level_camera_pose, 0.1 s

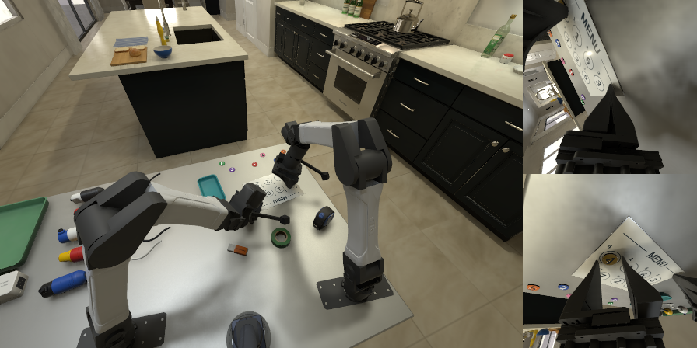R 116 631 568, -30 95 7, -22 0 -97, 38. L -7 634 456, 7 65 76, -34 73 -60, 0. Camera 647, 0 72 70, 100 0 0
R529658392470595507478500403038 L498658364507565576466573440000

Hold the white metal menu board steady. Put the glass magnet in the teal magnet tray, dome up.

L498658364506565576466573440000
